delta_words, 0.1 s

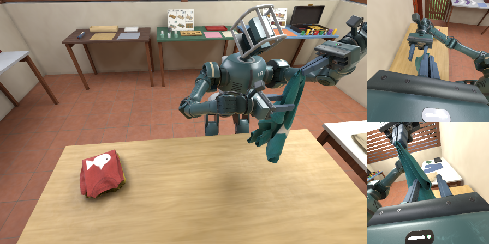R 348 348 457, 99 3 12, 12 -1 -99, 43. L 397 259 511, -85 50 -19, -12 17 98, 2. Base. Camera 842, 0 70 72, 100 -1 0

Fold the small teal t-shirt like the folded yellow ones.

R right 0 close 10 L right 0 open 2 B500500500
